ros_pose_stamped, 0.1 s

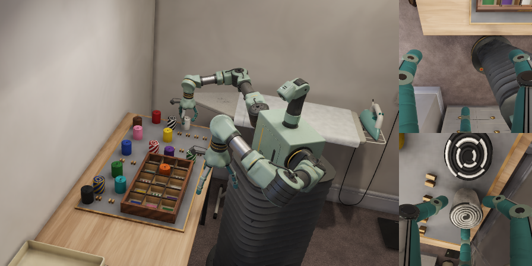R 250 -666 875, 0 0 -100, -64 -77 0, 64, tips 0 -40 147, 34 20 147, -34 20 147. L 422 163 1126, 0 0 -100, 0 -100 0, 142, tips 0 82 147, 71 -41 147, -71 -41 147. Base. Camera 900 1118 2014, -32 -78 -54, -94 32 10
right_pose: {position: {x: 0.2498, y: -0.6661, z: 0.8745}, orientation: {x: 0.941, y: -0.338, z: 0.001, w: 0.002}}
right_gripper: {position: 0.0637}
right_thumb: {thumb_x: 0.0000, thumb_y: -0.0402, thumb_z: 0.1468}
right_index: {index_x: 0.0343, index_y: 0.0199, index_z: 0.1466}
right_middle: {middle_x: -0.0344, middle_y: 0.0198, middle_z: 0.1467}
left_pose: {position: {x: 0.4220, y: 0.1634, z: 1.1262}, orientation: {x: -1.000, y: -0.001, z: 0.000, w: 0.002}}
left_gripper: {position: 0.1421}
left_thumb: {thumb_x: 0.0000, thumb_y: 0.0820, thumb_z: 0.1466}
left_index: {index_x: 0.0711, index_y: -0.0410, index_z: 0.1465}
left_middle: {middle_x: -0.0711, middle_y: -0.0410, middle_z: 0.1465}
base: {forward: 0.0000, left: 0.0000, turn_left: 0.000}

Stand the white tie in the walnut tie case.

right_pose: {position: {x: 0.2497, y: -0.6661, z: 0.8746}, orientation: {x: 0.941, y: -0.338, z: 0.001, w: 0.002}}
right_gripper: {position: 0.0584}
right_thumb: {thumb_x: 0.0000, thumb_y: -0.0352, thumb_z: 0.1468}
right_index: {index_x: 0.0303, index_y: 0.0179, index_z: 0.1466}
right_middle: {middle_x: -0.0304, middle_y: 0.0179, middle_z: 0.1467}
left_pose: {position: {x: 0.4219, y: 0.1632, z: 1.1263}, orientation: {x: -1.000, y: -0.001, z: -0.001, w: 0.003}}
base: {forward: 0.0001, left: -0.0002, turn_left: 0.000}
